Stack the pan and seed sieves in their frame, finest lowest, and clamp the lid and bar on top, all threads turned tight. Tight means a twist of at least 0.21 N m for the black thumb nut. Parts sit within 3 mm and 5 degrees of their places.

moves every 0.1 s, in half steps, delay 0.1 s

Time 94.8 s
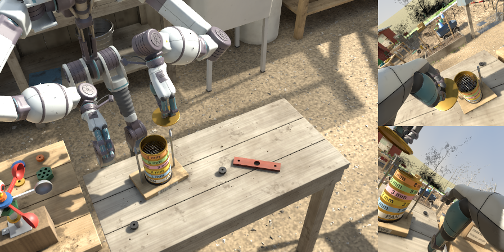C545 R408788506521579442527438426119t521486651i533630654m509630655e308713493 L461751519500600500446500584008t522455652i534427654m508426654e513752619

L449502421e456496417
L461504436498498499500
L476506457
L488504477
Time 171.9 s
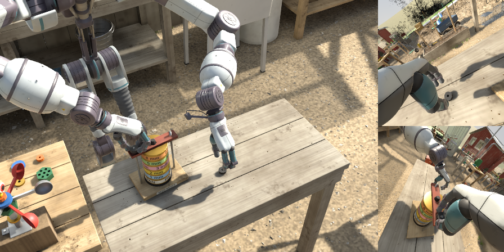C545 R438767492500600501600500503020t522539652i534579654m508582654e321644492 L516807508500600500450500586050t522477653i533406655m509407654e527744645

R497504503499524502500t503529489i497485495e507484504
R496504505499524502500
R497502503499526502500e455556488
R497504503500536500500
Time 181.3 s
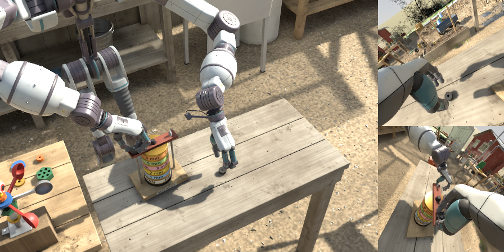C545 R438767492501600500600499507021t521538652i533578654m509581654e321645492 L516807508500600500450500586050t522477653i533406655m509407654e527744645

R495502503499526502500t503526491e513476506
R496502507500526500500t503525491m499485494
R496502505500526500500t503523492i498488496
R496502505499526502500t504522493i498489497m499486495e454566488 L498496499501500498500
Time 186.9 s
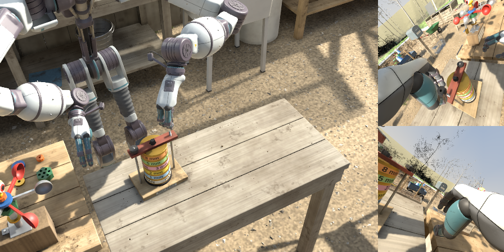C545 R391788496512579439515438423050t521523653i533593655m509593654e316694488 L468754514500600500520500598021t522464653i533421655m508423654e534725634

hold
hold
Lt500477493i498513496m500511496
hold
L499498497
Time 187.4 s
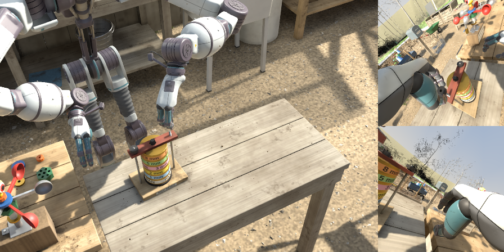C545 R392789496512579440516439423050t521523653i533593655m509593654e316694488 L468754514500600500520500598022t522464653i533421655m508423654e534725634

hold
hold
hold
L500502500500464500500t500478494i498512496m500510496
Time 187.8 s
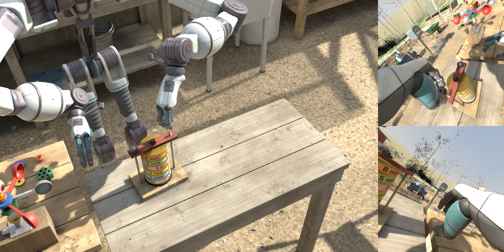C545 R392789496512579440516439423050t521523653i533593655m509593654e316694488 L468754513500600500520500598022t522464653i533421655m508423654e534725634

L500502500500426500500
L496500501500408500500
L496498499501404498500
L497500497501402498500t501479494e456528417
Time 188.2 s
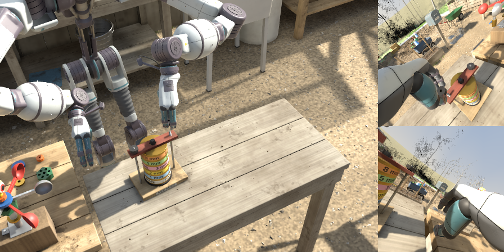C545 R392788496512579440516439423050t521523653i533593655m509593654e316694488 L468754513499600500471499596022t521465653i533422654m509423654e529730626

L497502497501402498500i499511497
L499500497501422496500t501480494m500509496e455518423
L498498499501444496500e474492442
L500498500501458496500e500448454
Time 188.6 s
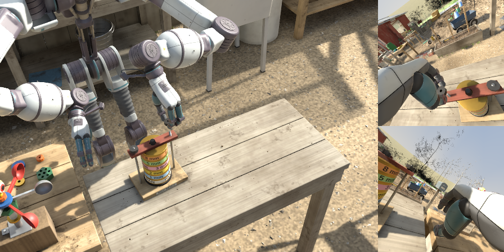C545 R392789496512579440516439423050t521523653i533593655m509593654e316694488 L468755513499600500422499562022t521465653i534422655m509422654e521734611

L500500500501462498500e519404453
L501496498500462500500t501481495i498510497e525376453
L500498500502456501500e516364448
L501498498502448501500e501362442
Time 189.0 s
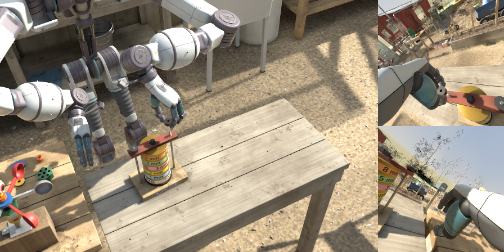C545 R392789496512579440516439423050t521523653i533593655m509593654e316694488 L468755513500600499407500538022t521465653i534422655m509422654e525711602

L501496498502444501500m500508497e489372442
L500498500501438503500e477386440
L500498500501422503500e463392436
L499498497502424501500e459410441
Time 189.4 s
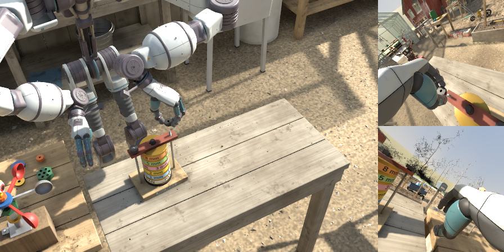C545 R391789496512579440516439423050t521523653i533593655m509593654e316694488 L468755513500600499400500496022t521465653i534422655m509422654e520687590

L499496497502454501500
L498500499502484501500
hold
hold
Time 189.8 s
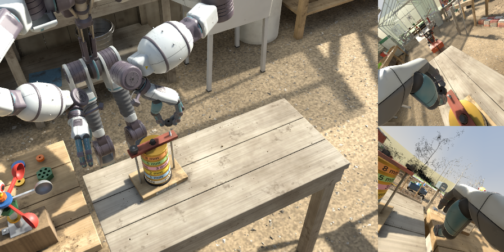C545 R391789496512579440516439423050t521523653i533593655m509593654e316694488 L468755513500600500405500467022t521465653i534422655m509422654e517681586

hold
Le498494499
L496502499
hold
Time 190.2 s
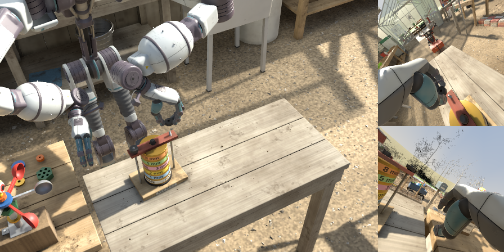C545 R392789496512579440516439423050t521523653i533593655m509593654e316694488 L468755513500600500405500468022t521465653i534422655m509422654e517680586

hold
hold
hold
L499508496e497494497
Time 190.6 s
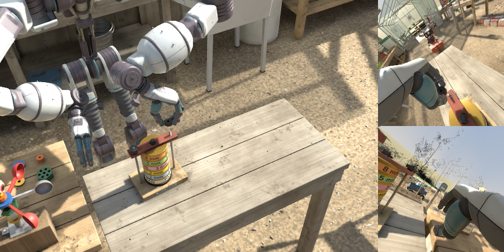C545 R392789496512579440516439423050t521523653i533593655m509593654e316694488 L468755513500600500405500468022t521465653i534422655m509422654e517681586

L500520494e494488492
L502530494e492480491
L501534496e490476491
L501526498e490476491
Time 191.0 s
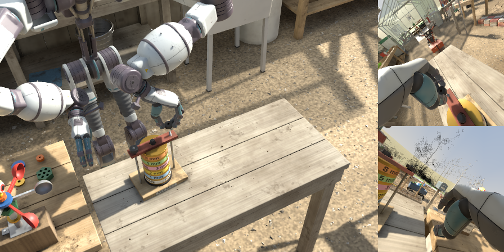C545 R392789496512579440516439423050t521523653i533593655m509593654e316694488 L468760512500600500405500468022t521465653i534422655m509422654e515677584

L500522500e494482494
L502516501t502482495e495484494
L500508500e495482496
L500506500e497488497
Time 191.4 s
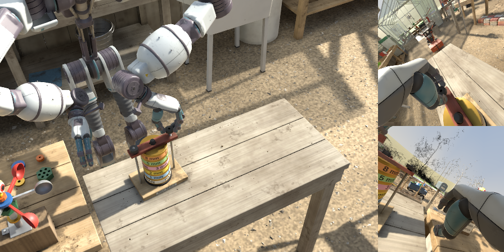C545 R392788496512579440516439423050t521523653i533593655m509593654e316694488 L468763512500600500405500468022t522465653i534422655m509423654e514673582

hold
Lt501480494i498511496
hold
hold
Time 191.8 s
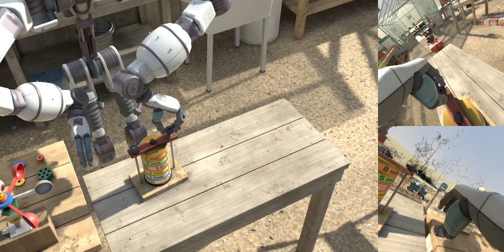C545 R392789496512579440516439423050t521523653i533593655m509593654e316694488 L468763512500600500405500468022t522465653i533422654m509423654e513673582

L499500502t501477493i498512496m499510497e498490499
L499496502t502475492i498513496m499511496e496478499
L499496502t502474492i498514496e494474498
Le494476498
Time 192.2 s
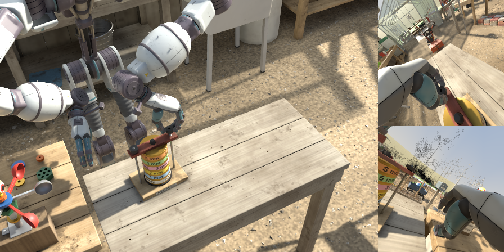C545 R392789496512579440516439423050t521523653i533593655m509593654e316694488 L468763512500600500405500468022t522464653i533422654m509423654e513669582

L501504503t501476492
L499510502
L500510500t501478493i498512496m500510496
hold
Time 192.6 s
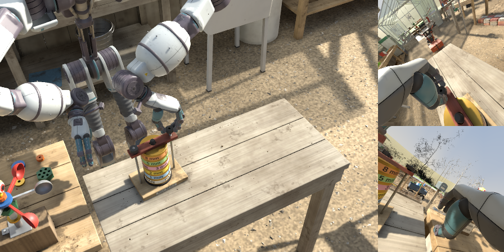C545 R392789496512579440516439423050t521523653i533593655m509593654e316694488 L468764512500600500405500468022t522464653i533421655m509423654e512668581

hold
Lt501479493m499509496
hold
hold
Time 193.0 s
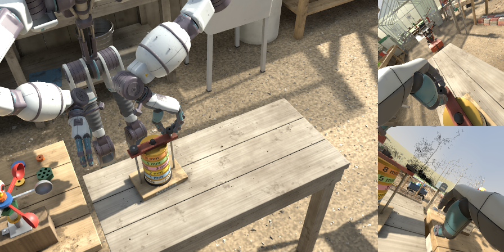C545 R392788496512579440516439423050t521523653i533593655m509593654e316694488 L468764512500600500405500468022t522465653i533421654m509423654e512669581

Lt501476493i498513496m500510496
L502500501t501474491i498514495m500511495
Lt501473491i498515495
hold
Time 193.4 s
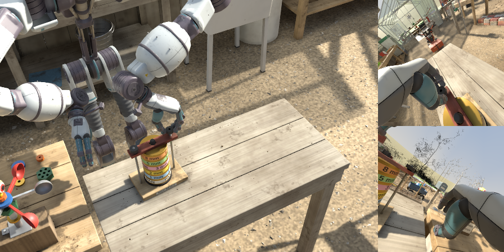C545 R392789496512579440516439423050t521523653i533593655m509593654e316694488 L468764512500600500405500468022t522464653i533422654m509423654e512669582

hold
L500502500
L500506500
L500512500
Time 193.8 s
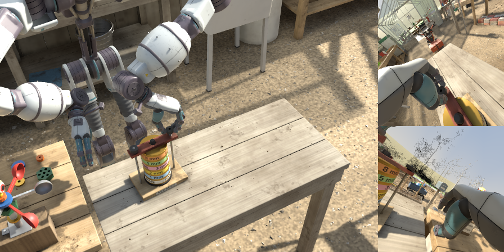C545 R392789496512579440516439423050t521523653i533593655m509593654e316694488 L468765512500600500405500468022t522464653i533422654m509423654e512669581

L500514500t501474492i498514495
L500512500
L500508500
hold
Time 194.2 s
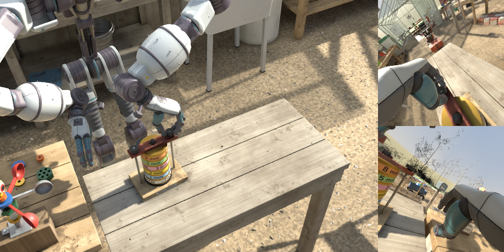C545 R392789496512579440516439423050t521523653i533593655m509593654e316694488 L468767512500600500405500468022t522465653i534422654m509423654e512670581

hold
L501502498500516500500
L501502498500536500500e509480513
L501502498498566499500
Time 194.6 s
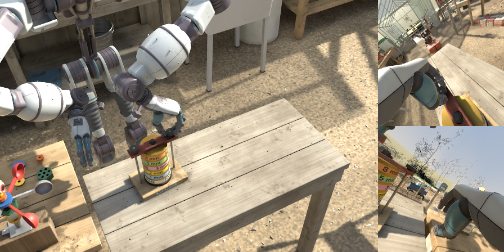C545 R392789496512579440516439423050t521523653i533593655m509593654e316694488 L468767512500600501402500479021t522465653i534423654m509423654e513669582

L501502498498592499500e534462546
L501500498500606500500
L501500498500608500500e550464574
L500500500500608500500e552470583
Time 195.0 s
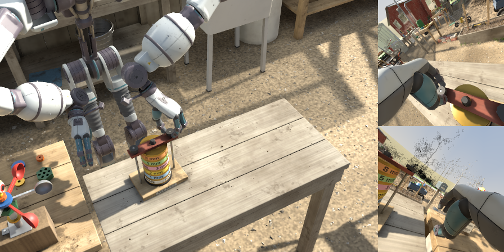C545 R392789497512579440516439423050t521523653i533593655m509593654e316694488 L469768512501600501411500546021t521465653i534423654m509423654e521661593

R501500498 L498500499497608501500e552476589
L498500499497608501500
L499500502499606502500e541480584
L499500502499604502500e524468564
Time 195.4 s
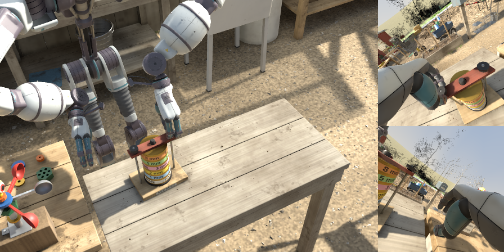C545 R392789496512579440516439423050t521523653i533593655m509593654e316694488 L468768512501600501469499595021t522464653i534422654m509423654e530656610

L497500501499598502500e503446537
L498500499499572504500
L498498499499542504500
L498498499499524502500
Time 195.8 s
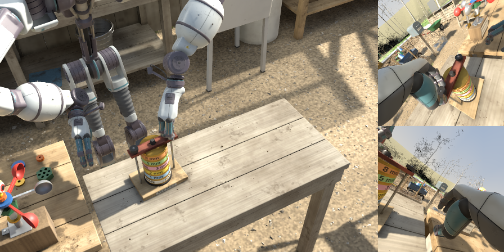C545 R392789496512579440516439423050t521523653i533593655m509593654e316694488 L468768512501600500521500598021t522464653i534422654m509423654e529647614

L498498499500518500500
L498498499500518500500
L498498499500518500500
L497498501502518501500
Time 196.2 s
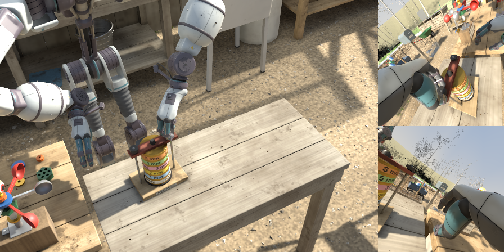C545 R392789496512579440516439423050t521523653i533593655m509593654e316694488 L468768512501600500534500594021t522464653i534422654m509423654e525640611

L497498501502518501500e465458472
L498498499500518500500e478476483
L501498498498516499500e499502497
L501498496498516499500e521530513
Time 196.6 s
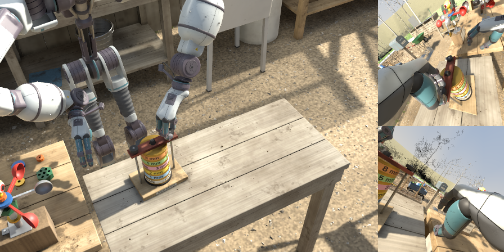C545 R392789496512579440516439423050t521523653i533593655m509593654e316694488 L468768512501600500546500589021t522464653i534422654m509423654e520635607

L501500496500524500500e555578540
L501502498502532501500
L502500501502538501500
L501502503500540500500m500510497
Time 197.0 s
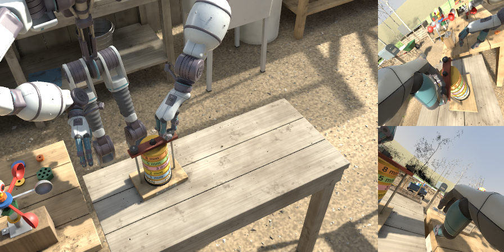C545 R392789496512579440516439423050t521523653i533593655m509593654e316694488 L468768512501600500564499577021t522465653i534423654m509423654e532654616

L499502502500542500500
L500502500500550500500e517584505
L501504503502566501500t501475492i498513496
L501504503503580499500t500476492i498512496m499509496e492574464
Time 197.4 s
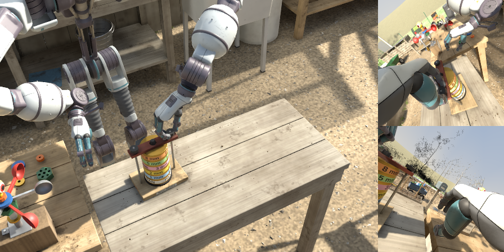C545 R391789496512579440516439423050t521523653i533593655m509593654e316694488 L468767512500600499588500548021t522464653i534422654m509423655e536672617

L501504503503592499500t500477493e477558440
L499506502503602499500t501478493e462540421
L499506502503608499500t501478493m500510496
L499504502503608497500t501476492i497513496m500511496e444516403
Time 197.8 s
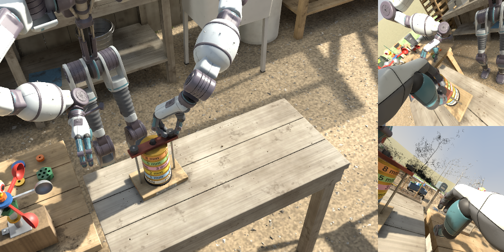C545 R392788496512579440516438423050t521523653i533593655m509593654e316694488 L468767512499600498598501480021t522464653i534422654m508423654e530682604

L499506504504608495500t502474492i497514496
L499504504504608495500t502473491m500511495e435494411
L499504502504608495500e434476417
L501504503502606494500t501478494i499511497m500508497e438468429
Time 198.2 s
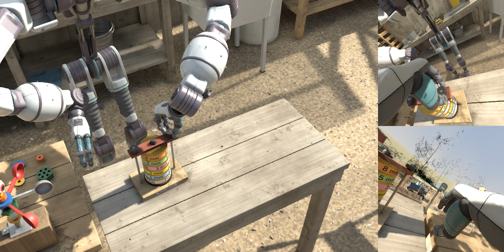C545 R392788496512579440516438423050t521523653i533593655m509593654e316694488 L468767512498600499557500418021t522465653i533423654m509424654e518681587

L501502503502584494500t500492498i499504499m500503499
L501500503502556494500t499500500i499500500m500499500
L501500503502530494500t499500500i499499500
L501496503t499500500m500498500
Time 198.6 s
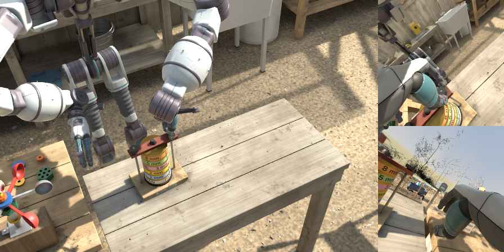C545 R392789496512579440516439423050t521523653i533593655m509593654e316694488 L468767512499600500516500401025t523468654i533422654m509423654e512679580

L499486502t499500499i500499499e499484497
L500478500t499501499i500497499m500497500e499480502
L500480500500500500500t499504499i501493500m500492500
Lt499508500i501490501m500489500
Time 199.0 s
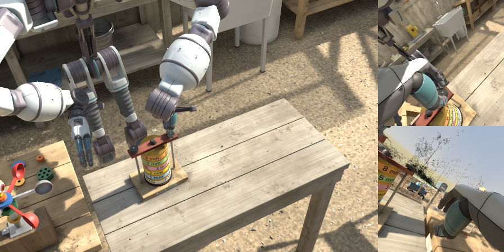C545 R392788496512579440516438423050t521523653i533593655m509593654e316694488 L468764512500600500515500401030t522469653i533418654m509419654e511676580

Lt500507500i501490501m500490500
hold
hold
hold
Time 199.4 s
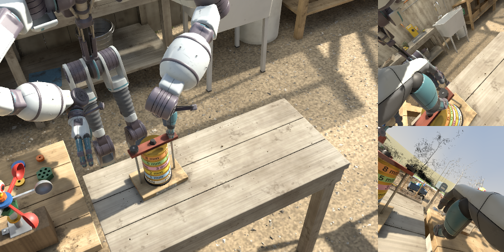C545 R392788496512579440516439423050t521523653i533593655m509593654e316694488 L469764512500600500515500401046t521476653i534409655m509409654e512676580

L499500502500454500500e517508518
L500500500500410500500
L504502501499386502500e556514563
L504502501499384504500
